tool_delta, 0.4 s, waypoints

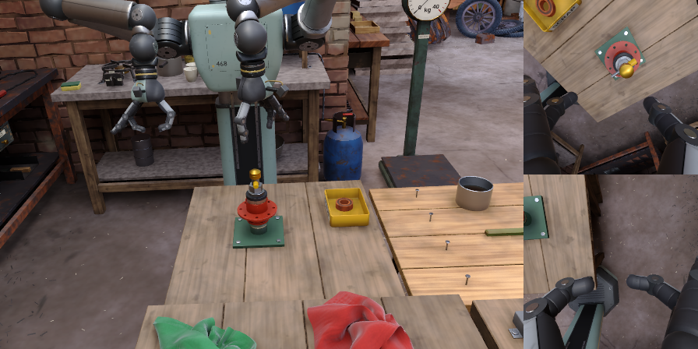R -339 504 1222, 0 96 -28, -100 0 0, 36, tips 0 -28 129, 23 101 131, 0 26 130, -23 101 131. L -35 462 1103, 1 100 1, -63 2 -78, 84, tips 0 51 145, 23 -94 136, 0 -50 146, -23 -100 132. Base. Camera 1544, -2 47 88, 100 5 0

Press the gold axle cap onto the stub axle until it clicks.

done
